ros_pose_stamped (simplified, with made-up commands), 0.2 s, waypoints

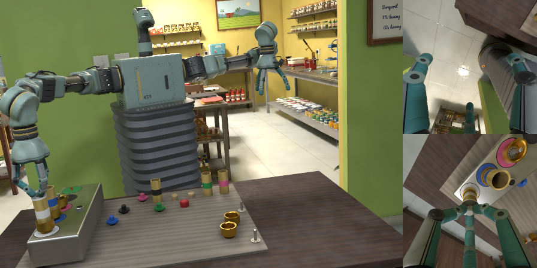R 585 -528 216, 0 0 -100, 10 99 0, 10, tips 0 -14 146, 13 7 146, -9 5 146. L 304 439 338, 0 -1 -100, 53 -85 0, 142, tips 0 82 147, 71 -41 147, -71 -41 147. Base. Camera 1654 -521 561, -88 41 -23, 44 89 -10
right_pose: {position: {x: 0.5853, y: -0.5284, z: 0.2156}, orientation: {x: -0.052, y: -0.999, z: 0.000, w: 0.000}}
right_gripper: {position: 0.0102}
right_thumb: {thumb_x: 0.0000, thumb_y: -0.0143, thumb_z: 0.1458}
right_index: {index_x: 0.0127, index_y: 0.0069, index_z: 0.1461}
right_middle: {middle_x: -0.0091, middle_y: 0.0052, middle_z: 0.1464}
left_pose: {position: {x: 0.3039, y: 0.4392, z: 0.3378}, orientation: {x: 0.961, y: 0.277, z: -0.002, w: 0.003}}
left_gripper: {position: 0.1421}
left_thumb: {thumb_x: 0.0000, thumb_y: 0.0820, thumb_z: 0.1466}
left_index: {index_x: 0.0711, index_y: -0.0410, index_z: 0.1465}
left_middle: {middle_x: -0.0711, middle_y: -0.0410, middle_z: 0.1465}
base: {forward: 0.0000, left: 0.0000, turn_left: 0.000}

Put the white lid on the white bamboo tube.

right_pose: {position: {x: 0.5862, y: -0.5286, z: 0.2198}, orientation: {x: -0.063, y: -0.998, z: 0.000, w: 0.001}}
right_gripper: {position: 0.0000}
right_thumb: {thumb_x: 0.0000, thumb_y: -0.0138, thumb_z: 0.1453}
right_index: {index_x: 0.0118, index_y: 0.0060, index_z: 0.1451}
right_middle: {middle_x: -0.0081, middle_y: 0.0043, middle_z: 0.1454}
left_pose: {position: {x: 0.3040, y: 0.4390, z: 0.3378}, orientation: {x: 0.961, y: 0.277, z: -0.002, w: 0.003}}
base: {forward: 0.0000, left: -0.0001, turn_left: 0.000}
